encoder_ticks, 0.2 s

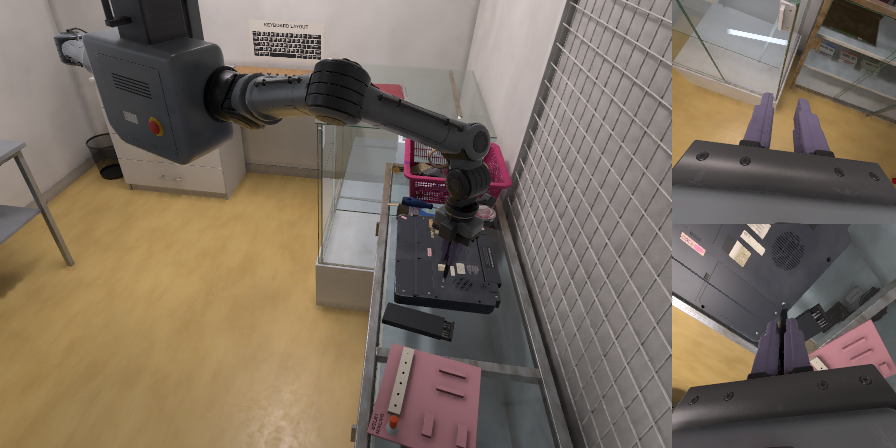R joints 44 123 -79 89 -61 23 -100, 109 -757 1107, 0 0 -100, -26 -97 0, 9. L joints 60 83 -64 123 -43 9 -105, 477 259 1164, 43 -61 -67, -82 -57 0, 26. Torso joints 545. Base. Camera -663 -917 1758, 68 42 -60, 53 -84 2
2553,3442,1147,3060,1359,2309,911,9,2733,2990,1323,3443,1561,2146,858,26,545,0,0,2048

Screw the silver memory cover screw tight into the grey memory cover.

2503,3376,1244,3019,1318,2299,885,0,2732,2990,1323,3443,1562,2146,858,26,545,0,0,2048
